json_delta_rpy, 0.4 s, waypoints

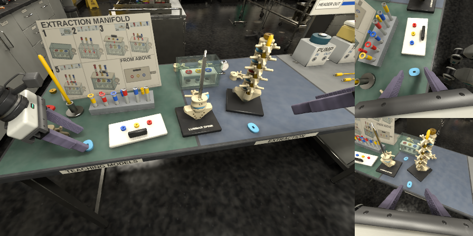R 472 -292 183, 55 29 -78, 48 -88 1, 75. L 414 326 50, 25 -32 -91, -79 -61 0, 70. Base. Head 5 46. Camera 150 7 441, 69 6 -72, 9 -100 0

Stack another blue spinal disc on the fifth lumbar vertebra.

{"right": {"position": {"x": 0.1, "y": 0.0, "z": -0.1}}, "left": {"position": {"x": 5.5, "y": -7.2, "z": -32.7}, "rotation": {"roll": 0.0, "pitch": 0.0, "yaw": -0.3}}}
